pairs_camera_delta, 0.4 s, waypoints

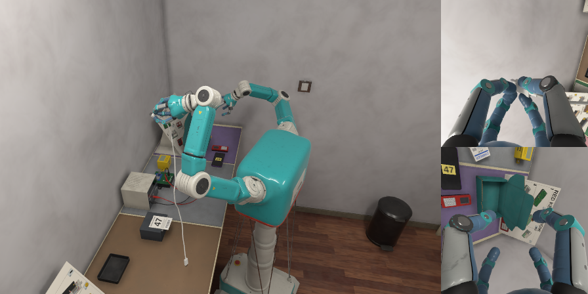R -3 -235 1910, -65 46 60, -46 -87 17, 69, tips 0 -42 123, 41 0 123, 0 41 123, -41 0 123. L -230 -122 1122, -89 19 41, 44 15 88, 6, tips 0 16 122, 6 0 118, 0 -4 117, -18 0 122. Base. Camera 1319, 2 -81 -59

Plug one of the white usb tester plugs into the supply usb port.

R: position x=+0 y=+0 z=+0 grip=+1 thumb thumb_x=+0 thumb_y=-1 thumb_z=+0 index index_x=+1 index_y=+0 index_z=+0 middle middle_x=+0 middle_y=+1 middle_z=+0 ring ring_x=+0 ring_y=+0 ring_z=+0 | L: grip=-6 thumb thumb_x=-1 thumb_y=-16 thumb_z=-9 index index_x=-17 index_y=+0 index_z=-14 middle middle_x=+0 middle_y=+17 middle_z=-12 ring ring_x=+31 ring_y=-6 ring_z=-22 | base forward=+0 left=+0 turn_left=+0.0
